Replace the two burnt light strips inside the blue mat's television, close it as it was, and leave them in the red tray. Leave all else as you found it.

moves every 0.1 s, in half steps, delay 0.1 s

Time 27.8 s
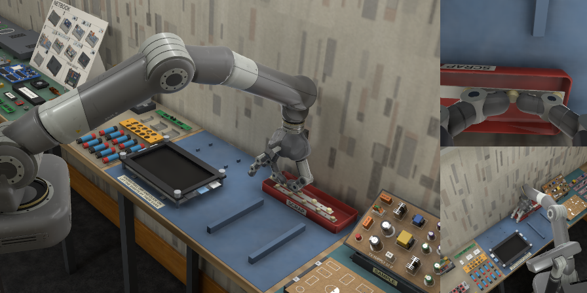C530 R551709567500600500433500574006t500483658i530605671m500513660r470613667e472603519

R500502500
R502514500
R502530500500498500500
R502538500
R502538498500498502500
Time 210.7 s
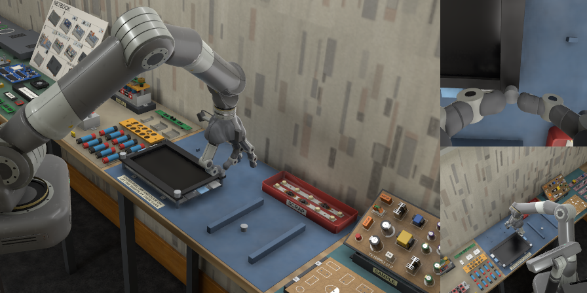C530 R506707583500600500574500567013t500479659i530597675m500515661r470596675e462587511

Rt500490500i500513492m500512500r500512494
Rt500493499i500517490m500510499r500516491
Rt500496499i500519488r500516490
Ri500516489r500515490
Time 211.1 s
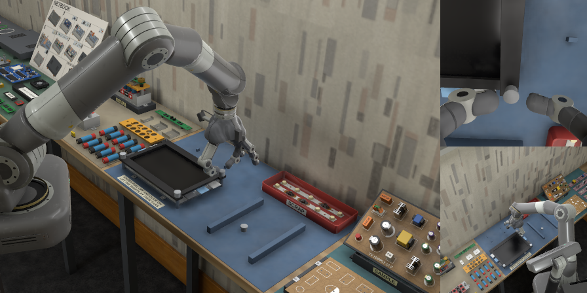C530 R506707583500600500574500567031t500471659i530610668m500525660r470608669e462587511

Ri500511491r500511492
Ri500507494r500509493
R500498500
R500492500i500502498r500504497
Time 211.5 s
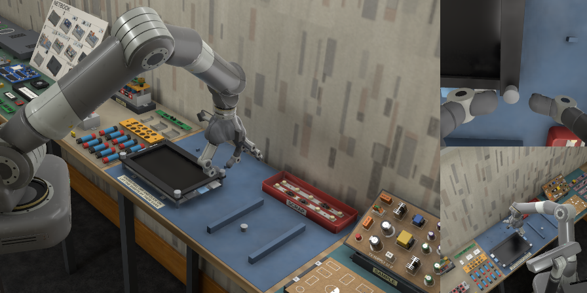C530 R506707583500600500574500567033t500471658i530623658m500527660r470623659e462587511

R502486498
R506484480i500501499
R512484458e492490466
R518488434
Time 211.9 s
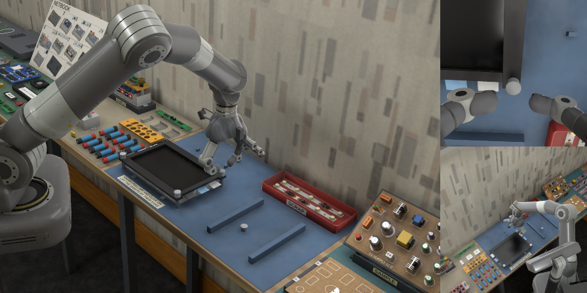C530 R508704578501600500574500567033t500471658i530624657m500527660r470625657e460585507

R521494416502500500500
R523498410
R525500408
R525502408500502498500e486494448
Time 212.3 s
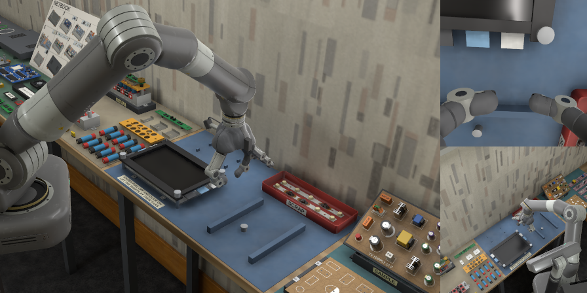C530 R513703559501600501574499568033t500471658i530624657m500527660r470625657e456582495

R525500410
R523502410
R523508416500500500500
R520524430
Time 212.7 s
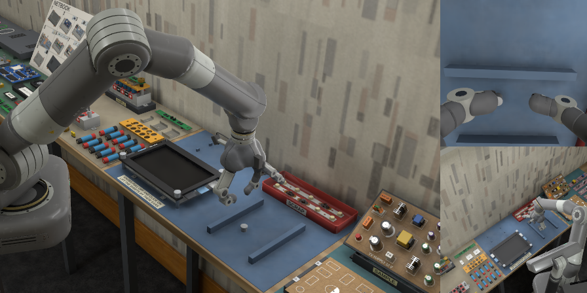C530 R518704541502600502574498567033t500471658i530624657m500527660r470625657e454581487

R514536448
R508532474
R502520494
R498508500
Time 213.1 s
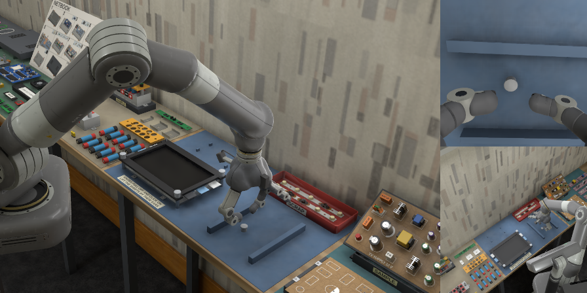C530 R521710532502600502574498567033t500471658i530624657m500527660r470625657e455584482

hold
R500500500
hold
R500504500
R500522500
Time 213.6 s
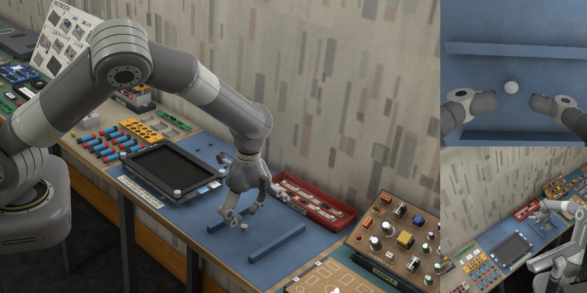C530 R520711532502600502574498567033t500471658i530624657m500527660r470625657e455584482

R502538500e518522494
R502536500
R500522498
hold
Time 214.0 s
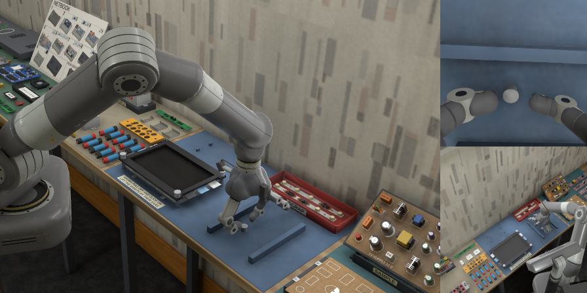C530 R521717532501600502574498567033t500471658i530624657m500527660r470625657e459588481

hold
hold
Rt500505500m500495500
hold
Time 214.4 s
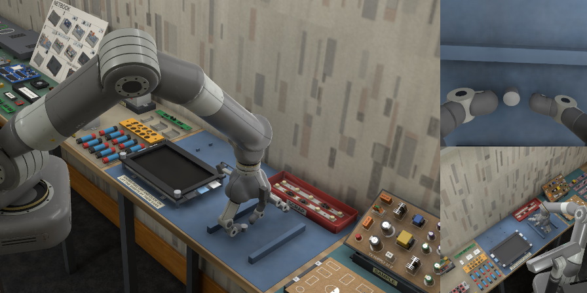C530 R521718532502600502574498567031t500472658i530624657m500526660r470625657e459588481

Rm500495500
Rt500503500m500495500
Rt500503500m500495500
Rt500503500m500495500
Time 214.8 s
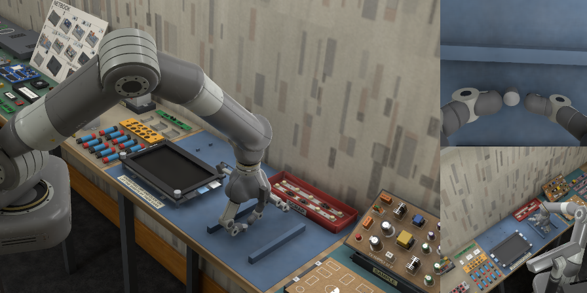C530 R521718532502600502574498567020t500476658i530624657m500520660r470625657e459588481

Rt500504500m500495500
Rt500504499m500495500
Rt500504499m500495500
Rt500500499m500499499
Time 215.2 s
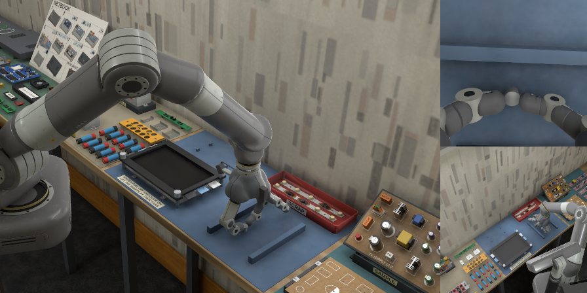C530 R521718532502600502574498567013t500479658i530624657m500515660r470625657e459588481

Rt500502498i500497503m500496497r500498502
Ri500496504r500495504
R500498500t500503499i500494505m500495498r500494505
R500490500i500492506r500495504
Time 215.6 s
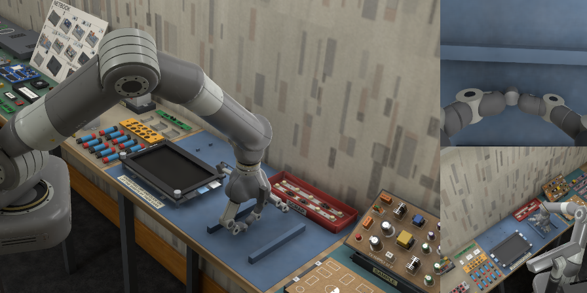C530 R521718532502600502574498567012t500479657i530622659m500514659r470622660e459588481

R498468504t500503499i500492506m500495498r500492506
R494442510t500504498i500492506m500494497r500492506
R484430526t500505498i500492505m500493497r500492506
R470438550i500492505m500492497r500492505
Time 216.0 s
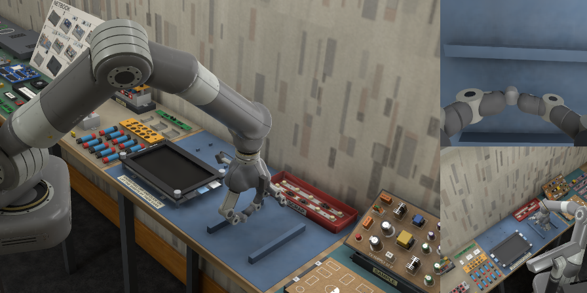C530 R519707535502600502574497567011t500480658i530611667m500514660r470612667e453582483

R458458570t500506498i500492505m500491496r500492505
R453480584t500506497i500492504m500490495r500493504e494484536
R447494592i500492505r500492504e504492540
R447500594i500492504r500493504e504496546
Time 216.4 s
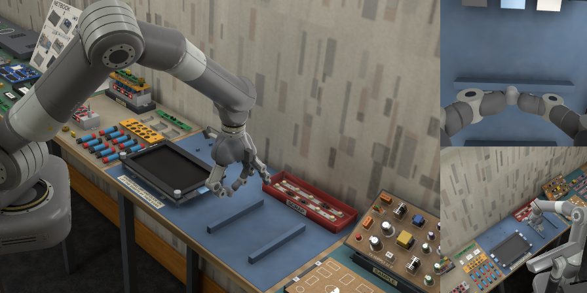C530 R510701550502600501574498567011t500480658i530602672m500514660r470605672e451578489

R445500594i500494503r500493503e504498550
R445500594r500494503e506500550
R445500594e508504552
R447500594500500502500
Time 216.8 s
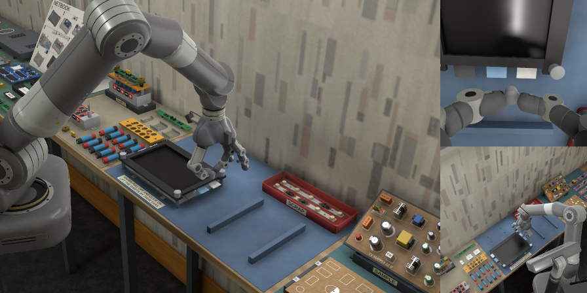C530 R498701571502600501574498567011t500480658i530596675m500514660r470596676e452577500

R447498594
R445500594
R445500594
R447500592500500500500e508516558
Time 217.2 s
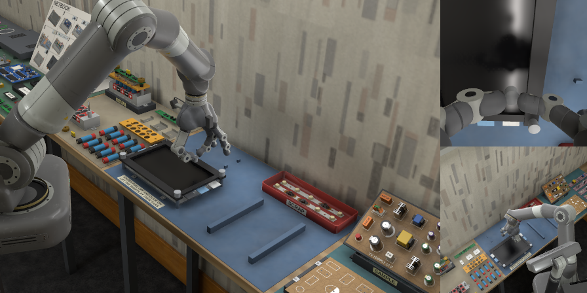C530 R485701592501600501574499567011t500480658i530596676m500514660r470595676e453579513

R447500592
R447500594
R445500594
R445500592
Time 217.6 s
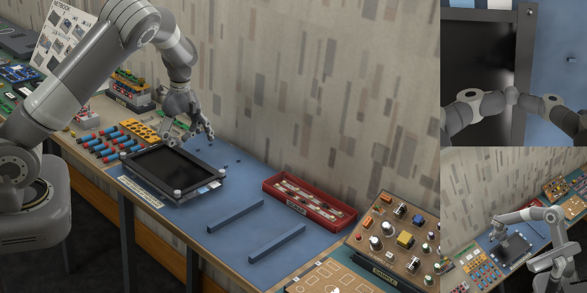C530 R473701613501600500574499567011t500480658i530596676m500514660r470595676e454582528

R453504580e500528560
R462512564500500502500e502530550
R476516542e500522536
R490512518e502510514
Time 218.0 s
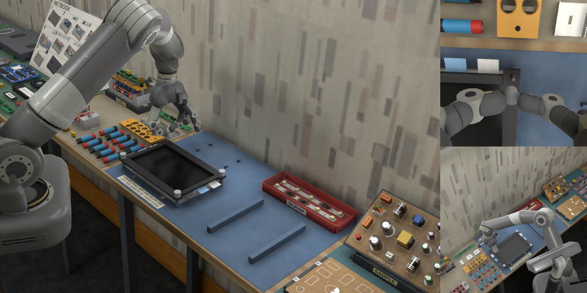C530 R463703630500600499575500567011t500480658i530596676m500514660r470595676e453588541

R498506502
hold
hold
R500500500
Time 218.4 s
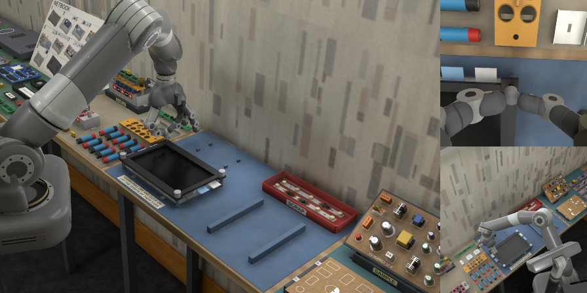C530 R463705631500600500574500567011t500480658i530596676m500514660r470595676e453590544

hold
R502502500
R502504500
R502508500
R500512500i500499501m500489494
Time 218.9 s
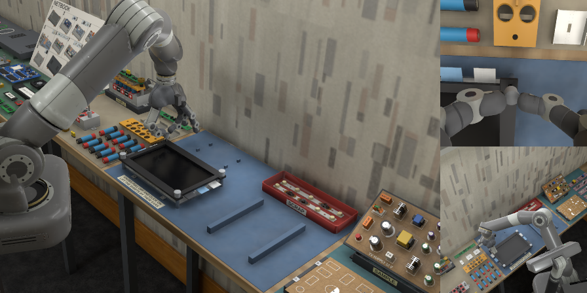C530 R463705631500600500574500567011t500480658i530596676m500514660r470595676e454590544

R500510500
hold
hold
hold
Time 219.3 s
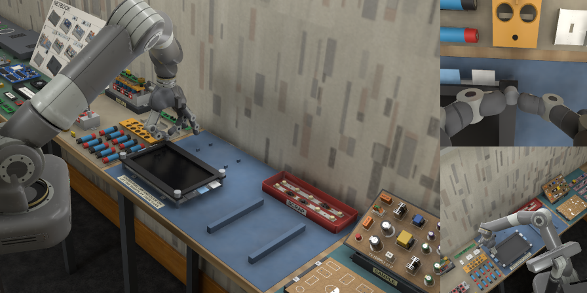C530 R463707631500600500574500567011t500480658i530595676m500514660r470595676e454591544

R500512500t500511495i500504498m500482489r500504498
R500522500t500517490m500473480
R500526500t500520488i500502499m500470477r500502499
R500534500i500499500r500499500
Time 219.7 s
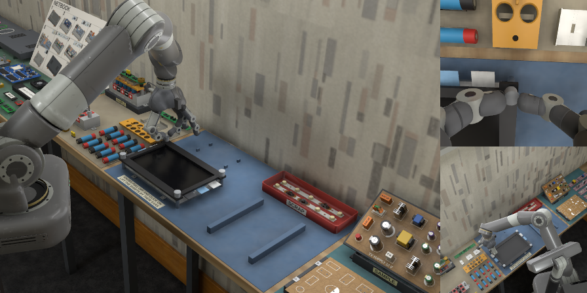C530 R463708631500600500575500567011t500480658i530598675m500514659r470598675e454591545

R500532500i500498501m500470480r500498501
R502528500i500498501r500498501
R502510500
R500494500
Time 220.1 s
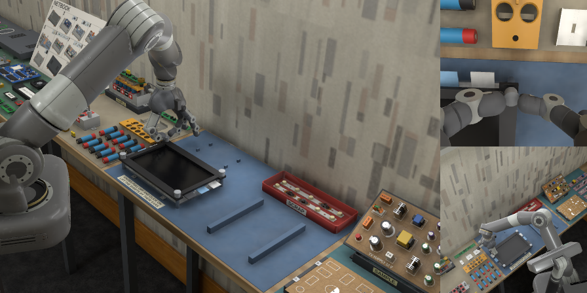C530 R463709631500600500574500567011t500479657i530596676m500514659r470596676e454592545

R500492500
R500494500
R500494500t500521486i500499500m500470477r500499500
hold
Rt500516490m500476484
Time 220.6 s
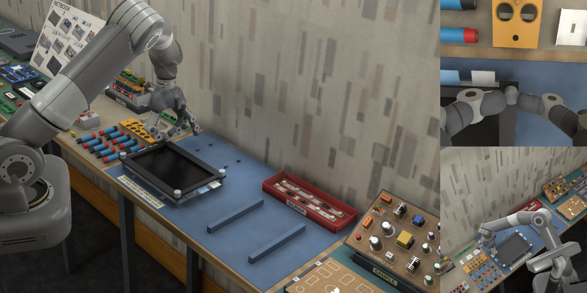C530 R463708631500600500574500567010t500480659i530594676m500514661r470594676e454591545

Rt500506497i500501500m500491495r500501500
Rt500499500m500501500
Rt500498500m500502500
Rt500496500m500504500
Rt500495499m500505500
Rt500492499i500514492m500511500r500514492
